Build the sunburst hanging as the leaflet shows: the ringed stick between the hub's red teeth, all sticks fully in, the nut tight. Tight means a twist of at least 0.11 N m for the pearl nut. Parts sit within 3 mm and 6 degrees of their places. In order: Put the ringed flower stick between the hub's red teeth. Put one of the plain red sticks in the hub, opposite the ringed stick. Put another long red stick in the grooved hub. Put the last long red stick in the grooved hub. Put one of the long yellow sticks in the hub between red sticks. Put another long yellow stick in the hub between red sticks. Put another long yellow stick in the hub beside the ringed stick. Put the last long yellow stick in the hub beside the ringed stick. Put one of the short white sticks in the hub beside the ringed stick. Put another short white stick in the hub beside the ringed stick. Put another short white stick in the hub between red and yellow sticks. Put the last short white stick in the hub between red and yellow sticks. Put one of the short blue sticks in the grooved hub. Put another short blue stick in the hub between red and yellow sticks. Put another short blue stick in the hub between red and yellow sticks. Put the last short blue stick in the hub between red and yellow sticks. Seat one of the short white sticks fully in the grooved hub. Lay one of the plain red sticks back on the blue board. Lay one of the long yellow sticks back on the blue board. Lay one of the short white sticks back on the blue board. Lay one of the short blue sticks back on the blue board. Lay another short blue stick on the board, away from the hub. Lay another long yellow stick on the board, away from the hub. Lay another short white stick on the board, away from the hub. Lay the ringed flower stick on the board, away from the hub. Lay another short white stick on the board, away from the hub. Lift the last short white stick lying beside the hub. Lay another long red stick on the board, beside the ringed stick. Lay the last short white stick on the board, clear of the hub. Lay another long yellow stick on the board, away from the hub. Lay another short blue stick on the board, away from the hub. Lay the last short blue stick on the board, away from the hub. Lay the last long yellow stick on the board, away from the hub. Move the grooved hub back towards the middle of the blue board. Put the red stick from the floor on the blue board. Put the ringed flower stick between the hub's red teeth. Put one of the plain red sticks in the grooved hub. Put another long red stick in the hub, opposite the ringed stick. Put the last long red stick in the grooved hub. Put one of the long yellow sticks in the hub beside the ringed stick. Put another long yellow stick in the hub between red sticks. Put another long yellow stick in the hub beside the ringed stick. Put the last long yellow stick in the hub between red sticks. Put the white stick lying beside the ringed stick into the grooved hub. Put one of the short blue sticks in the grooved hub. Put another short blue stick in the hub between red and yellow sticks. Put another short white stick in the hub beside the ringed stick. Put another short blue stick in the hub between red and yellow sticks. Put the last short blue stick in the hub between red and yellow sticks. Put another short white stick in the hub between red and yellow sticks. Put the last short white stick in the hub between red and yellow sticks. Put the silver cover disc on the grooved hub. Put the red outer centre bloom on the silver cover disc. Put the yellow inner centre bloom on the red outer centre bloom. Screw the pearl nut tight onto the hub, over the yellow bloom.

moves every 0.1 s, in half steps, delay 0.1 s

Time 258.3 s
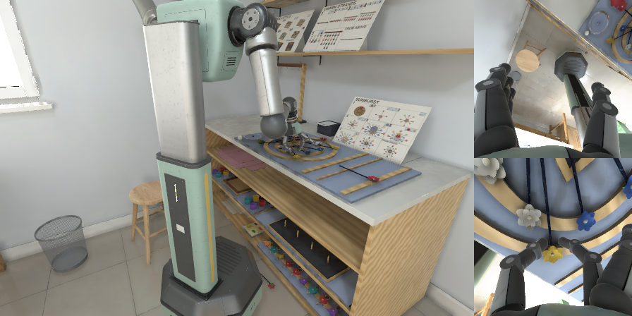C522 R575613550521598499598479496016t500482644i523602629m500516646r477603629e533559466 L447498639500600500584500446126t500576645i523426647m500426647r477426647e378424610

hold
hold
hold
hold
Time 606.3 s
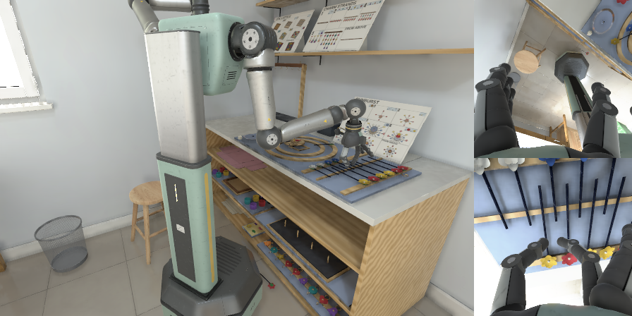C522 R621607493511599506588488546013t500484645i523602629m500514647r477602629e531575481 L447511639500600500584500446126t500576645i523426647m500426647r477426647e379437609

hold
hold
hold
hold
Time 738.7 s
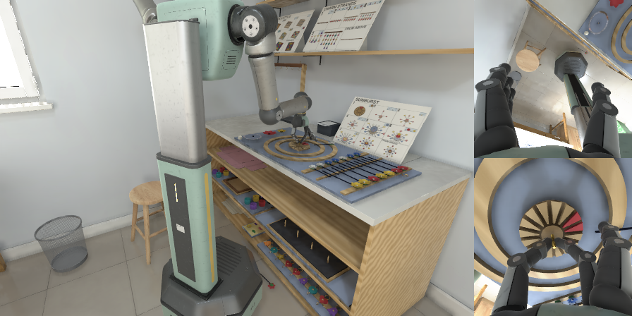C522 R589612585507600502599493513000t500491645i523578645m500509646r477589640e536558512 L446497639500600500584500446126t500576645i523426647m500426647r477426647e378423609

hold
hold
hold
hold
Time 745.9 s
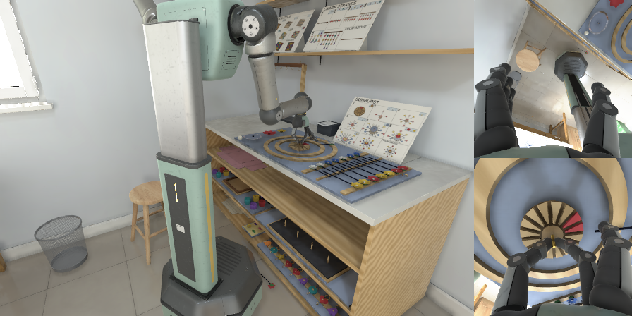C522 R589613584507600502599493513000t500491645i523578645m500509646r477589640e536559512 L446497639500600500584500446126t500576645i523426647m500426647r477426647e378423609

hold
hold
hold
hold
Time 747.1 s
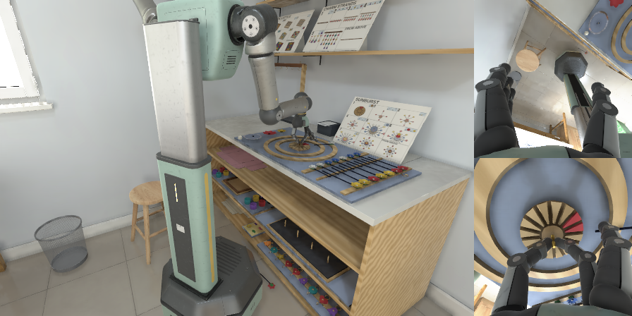C522 R589613584507600502599493513000t500491645i523578645m500509646r477589640e536559512 L446497639500600500584500446126t500576645i523426647m500426647r477426647e378423609

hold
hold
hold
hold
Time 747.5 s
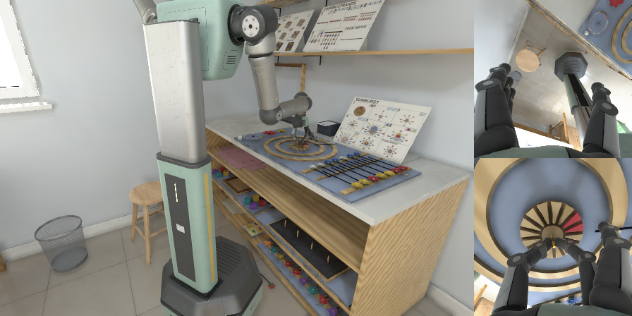C522 R589613584507600502599493513000t500491645i523578645m500509646r477589640e536559512 L446497639500600500584500446126t500576645i523426647m500426647r477426647e378423609

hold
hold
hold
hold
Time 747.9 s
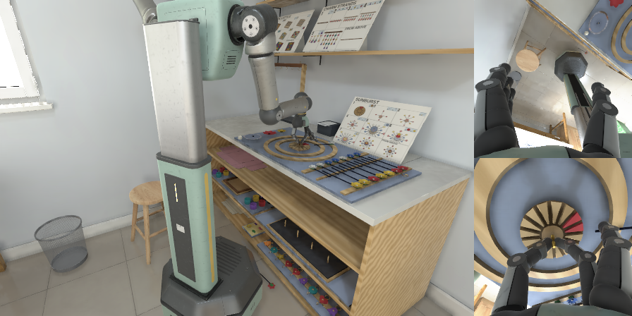C522 R589613584507600502599493513000t500491645i523578645m500509646r477589640e536559512 L446497639500600500584500446126t500576645i523426647m500426647r477426647e378423609

R501498497502502499500
hold
R499500498503502501500
R499500498503502501500
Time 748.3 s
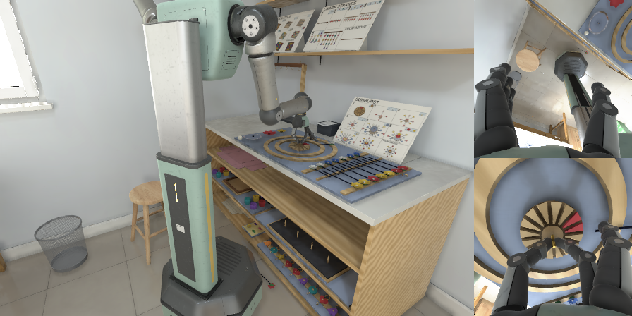C522 R589613584507600503599492512000t500491645i523578645m500509646r477589640e536559511 L446497639500600500584500446126t500576645i523426647m500426647r477426647e378423609

R499500498503502501500
hold
R499500498503500501500
hold
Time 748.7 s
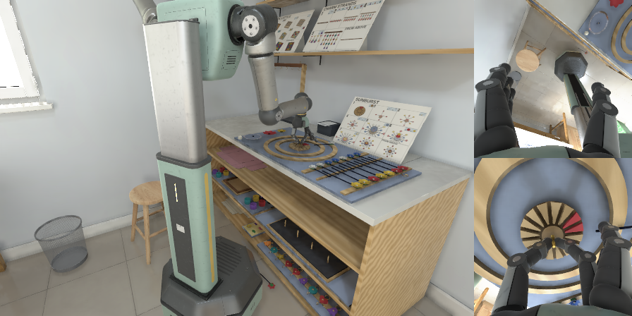C522 R589613584507600504599493511000t500491645i523578645m500509646r477589640e535559511 L446497639500600500584500446126t500576645i523426647m500426647r477426647e378423609

R499500498502500499500
hold
hold
hold
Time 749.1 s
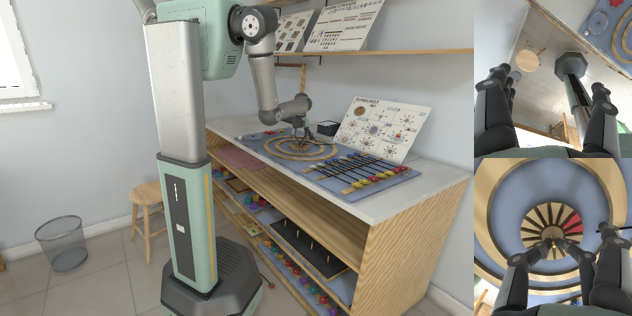C522 R589613585507600506599492511000t500492645i523578645m500509646r477589640e535559510 L446497639500600500584500446126t500576645i523426647m500426647r477426647e378423609

hold
hold
hold
hold
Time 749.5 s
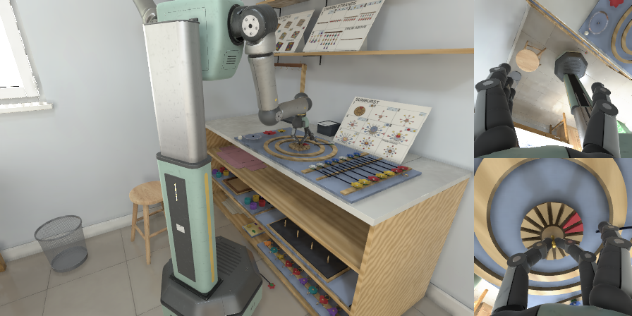C522 R589613585507600505599493511000t500492645i523578645m500509646r477589640e535559510 L446497639500600500584500446126t500576645i523426647m500426647r477426647e378423609

hold
hold
hold
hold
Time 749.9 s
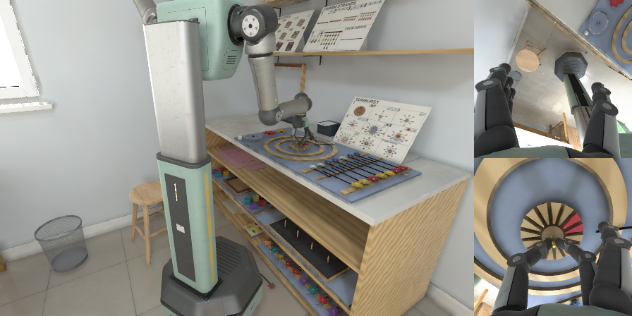C522 R589613585507600505599493511000t500492645i523578645m500509646r477589640e535559510 L446497639500600500584500446126t500576645i523426647m500426647r477426647e378423609

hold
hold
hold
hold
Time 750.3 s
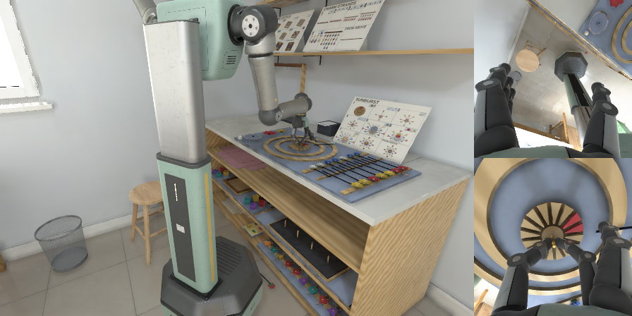C522 R589613585507600505599493511000t500492645i523578645m500509646r477589640e535559510 L446497639500600500584500446126t500576645i523426647m500426647r477426647e378423609

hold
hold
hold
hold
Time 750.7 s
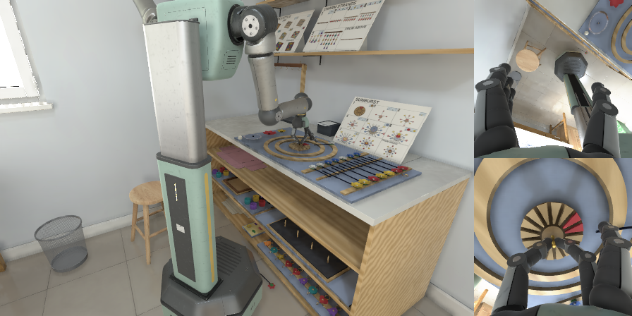C522 R589613585507600505599493511000t500492645i523578645m500509646r477589640e535559510 L446497639500600500584500446126t500576645i523426647m500426647r477426647e378423609

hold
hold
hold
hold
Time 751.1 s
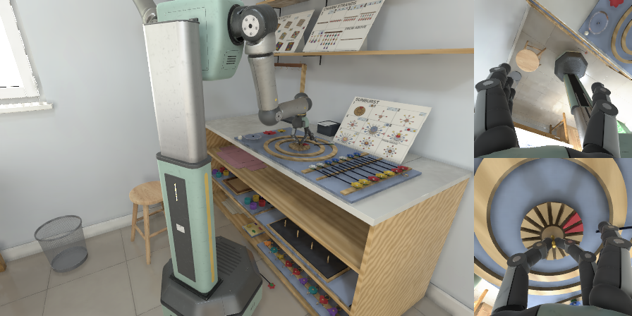C522 R589613585507600505599493511000t500492645i523578645m500509646r477589640e535559510 L446497639500600500584500446126t500576645i523426647m500426647r477426647e378423609

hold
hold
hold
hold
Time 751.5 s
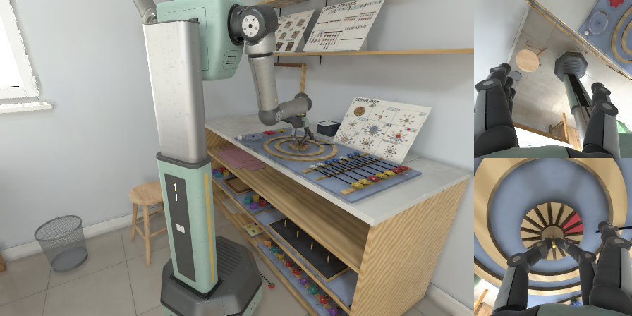C522 R589613585507600505599493511000t500492645i523578645m500509646r477589640e535559510 L446497639500600500584500446126t500576645i523426647m500426647r477426647e378423609

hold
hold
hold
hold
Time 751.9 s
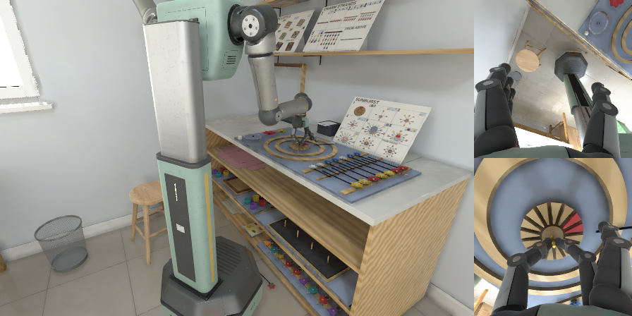C522 R589613585507600505599493511000t500492645i523578645m500509646r477589640e535559510 L446497639500600500584500446126t500576645i523426647m500426647r477426647e378423609

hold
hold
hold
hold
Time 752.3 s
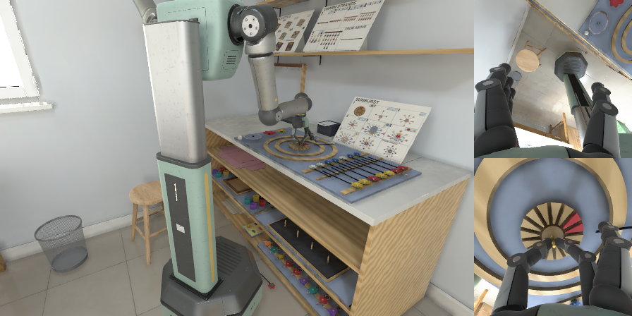C522 R589613585507600505599493511000t500492645i523578645m500509646r477589640e535559510 L446497639500600500584500446126t500576645i523426647m500426647r477426647e378423609

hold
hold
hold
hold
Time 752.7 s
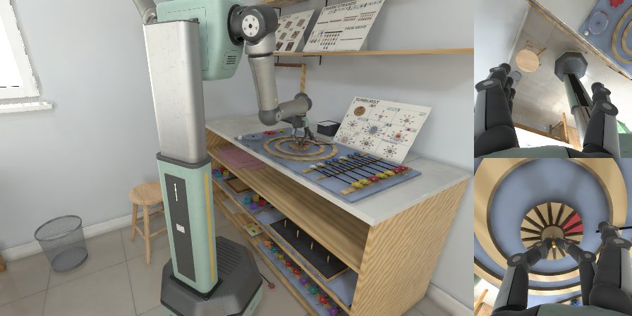C522 R589613585507600505599493511000t500492645i523578645m500509646r477589640e535559510 L446497639500600500584500446126t500576645i523426647m500426647r477426647e378423609

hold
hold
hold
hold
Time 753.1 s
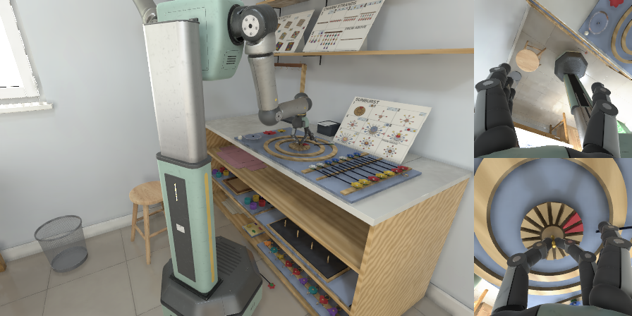C522 R589613585507600505599493511000t500492645i523578645m500509646r477589640e535559510 L446497639500600500584500446126t500576645i523426647m500426647r477426647e378423609

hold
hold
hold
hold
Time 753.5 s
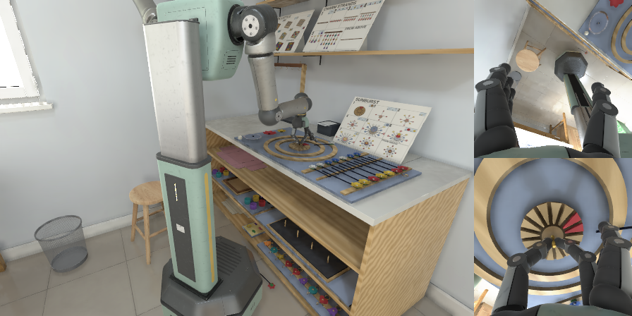C522 R589613585507600505599493511000t500492645i523578645m500509646r477589640e535559510 L446497639500600500584500446126t500576645i523426647m500426647r477426647e378423609

Rm500483492
Rt500506498m500491497
Rt500499500m500499500
Rm500501500
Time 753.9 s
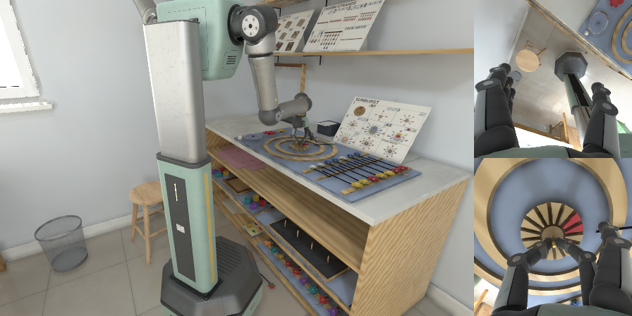C522 R589613585507600505599493511001t500491645i523578645m500510647r477589640e535559510 L446497639500600500584500446126t500576645i523426647m500426647r477426647e378423609

Rt500499500
Rm500500499
Rt500498499m500501499
Rt500494499i500503499m500505499r500502499
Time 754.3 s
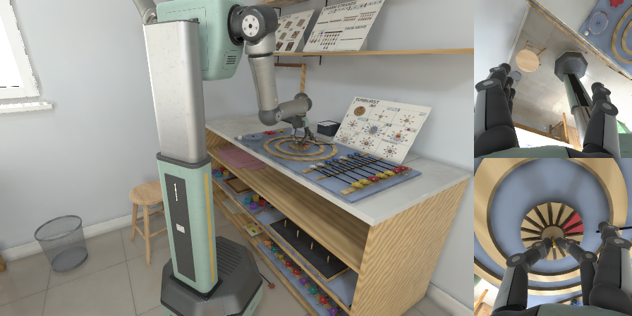C522 R589613585507600505599493511004t500490645i523578645m500511647r477589640e535559510 L446497639500600500584500446126t500576645i523426647m500426647r477426647e378423609

Rt500492500i500513493m500507500r500506495
Rt500494500i500518489m500505500r500506496
Ri500517489m500501501r500508494
Rt500499500i500513491r500509493
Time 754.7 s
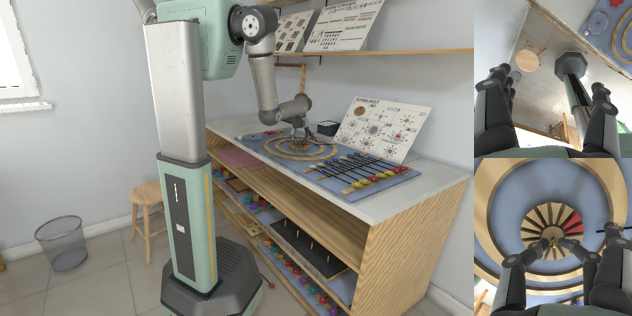C522 R589613585507600505599493511016t500483645i523591638m500517646r477594637e535559510 L446497639500600500584500446126t500576645i523426647m500426647r477426647e378423609

Ri500508493r500507494
Ri500505496
Rr500503497e497502495
Rr500503497
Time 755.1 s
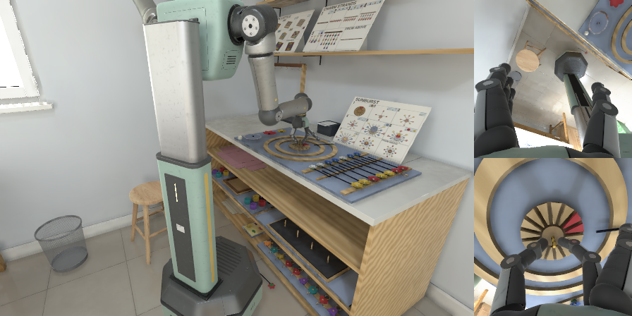C522 R589613585507600505599493511015t500483645i523602629m500515647r477600632e535559510 L446497639500600500584500446126t500576645i523426647m500426647r477426647e378423609

Re495502489
Rr500504496
Re498502492
hold
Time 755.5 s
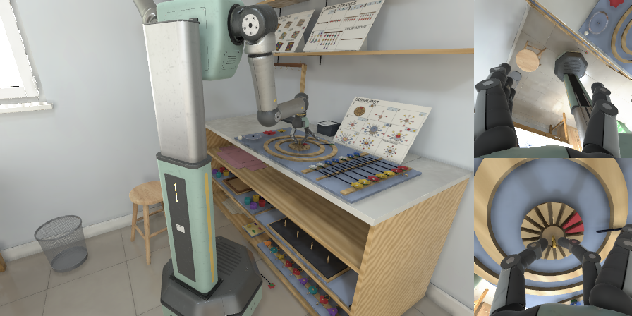C522 R589613585507600505599493511015t500483645i523602629m500515647r477600632e533560508 L446497639500600500584500446126t500576645i523426647m500426647r477426647e378423610

R501500497
Re502502495
hold
R498496496
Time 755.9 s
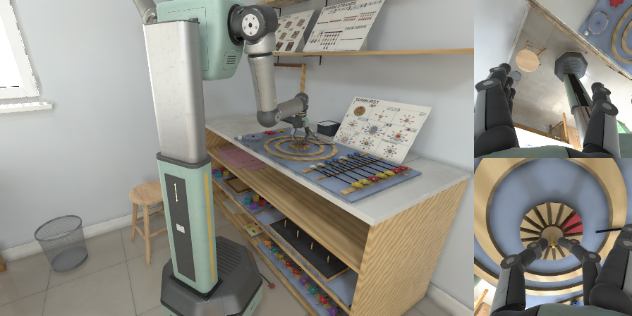C522 R589614585506600506599493511015t500483645i523602629m500515647r477600632e533560507 L446497639500600500584500446126t500576645i523426647m500426647r477426647e378423609

R501492497
R501486497
R501478497
R500468500
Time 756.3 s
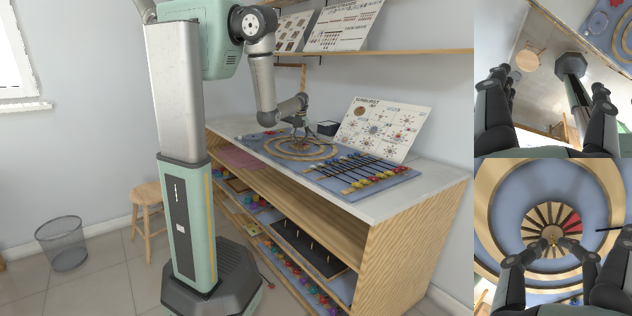C522 R589611584507600505599493511015t500483645i523602629m500515647r477600632e533560507 L446497639500600500584500446126t500576645i523426647m500426647r477426647e378423609

R499462498e510498502
R495462498500498500500
R488466499500496500500
R476472501500492500500
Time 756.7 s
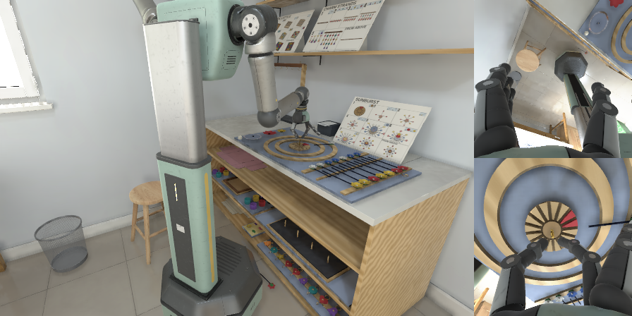C522 R588604585507600506599493512015t500483645i523602629m500515647r477600632e534560507 L446497639500600500584500446126t500576645i523426647m500426647r477426647e378423609

R461476502500488500500
R439480504497480499500
R422484506497474499500
R407490507499470498500
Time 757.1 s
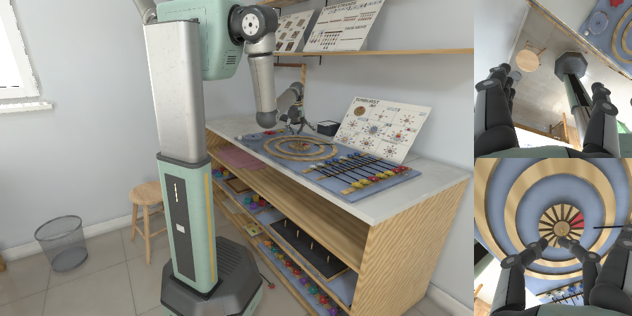C522 R575599586507600505596492526015t500483645i523602629m500515647r477600632e530561504 L446497639500600500584500446126t500576645i523426647m500426647r477426647e378423609

R397494510499468498500
R390498509500466500500
R387502511500462500500
R387502511499462498500
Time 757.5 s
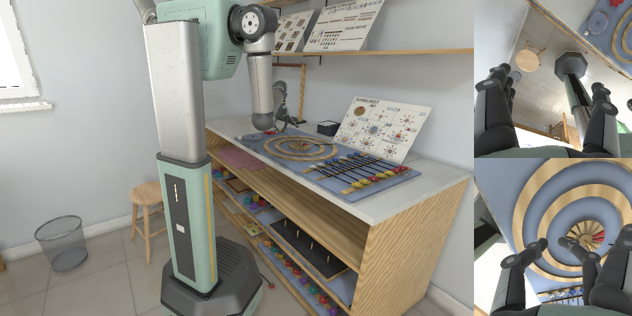C522 R554598588507600507588491547015t500483645i523602629m500515647r477600632e525562499 L446497639500600500584500446126t500576645i523426647m500426647r477426647e378423609

R388500510499464498500
R395498509500466500500
R403498507500468500500
R415498505500472500500
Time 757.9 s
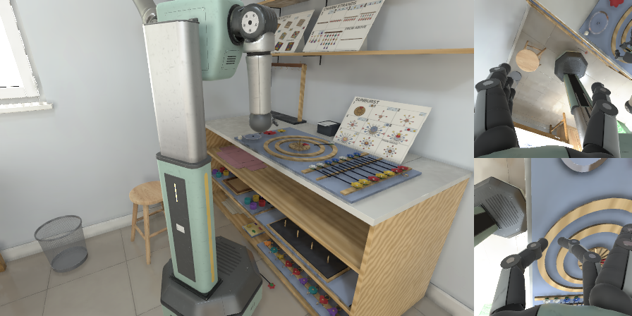C522 R528599591507599508569489571015t500483645i523602629m500515647r477600632e523562498 L446497639500600500584500446126t500576645i523426647m500426647r477426647e378423610

R427498506500476500500
R446500505501482502500
R465500502501488502500
R481498498
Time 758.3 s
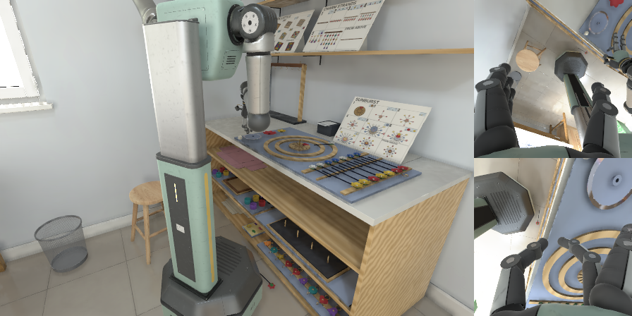C522 R516599592506599509559489580015t500483645i523602629m500515647r477600632e522562500 L446497639500600500584500446126t500576645i523426647m500426647r477426647e379423610

hold
hold
hold
hold
